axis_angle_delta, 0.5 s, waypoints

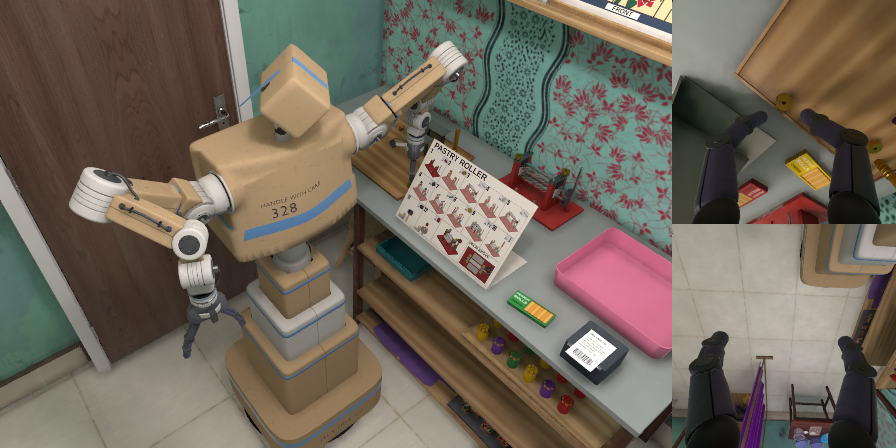R 274 -383 229, 0 0 -100, 0 100 0, 126, tips 0 -74 146, 0 74 147. L -29 543 72, -1 0 -100, -70 71 1, 38, tips 0 27 146, 0 -27 147. Base. Camera 1078 -609 1345, -58 43 -69, 60 80 -2

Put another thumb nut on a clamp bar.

right position: 0.0 0.0 0.0; rotation: -0.61 0.79 -0.04 0.1
left position: 0.0 0.0 -4.7; rotation: -0.17 -0.98 0.00 0.6; thumb: 0.0 0.0 0.0; index: 0.0 -0.1 0.0
base: 0.0 0.0 0.0
